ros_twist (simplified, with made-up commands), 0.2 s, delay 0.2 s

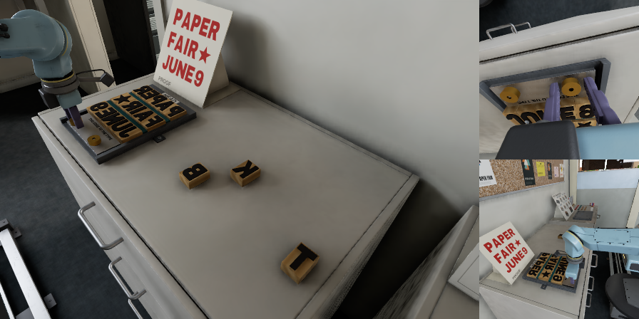R 438 395 34, 0 0 -100, -1 100 0, 35. Base. Camera 305 -266 434, 53 52 -67, 71 -70 2

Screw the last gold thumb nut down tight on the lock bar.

twist: {linear: {x: 0.030, y: 0.020, z: -0.003}, angular: {x: -0.01, y: 0.00, z: 2.10}}
gripper: {position: 0.038}
cmd_vel: {linear: {x: 0.000, y: 0.000}, angular: {z: 0.00}}
